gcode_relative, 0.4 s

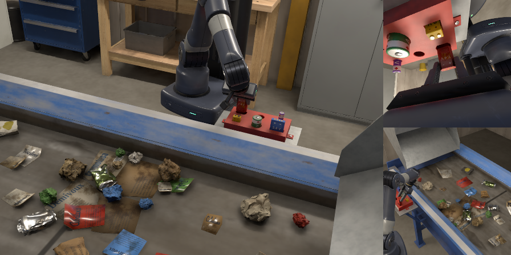R 247 335 182, -64 -16 -75, 23 -97 1, 37. Camera 1481 904 914, -71 -45 -54, -56 83 5

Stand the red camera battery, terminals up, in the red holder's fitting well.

G91 G1 X0.4 Y0.4 Z-14.0 A0.0 B0.0 C0.0 S0.0
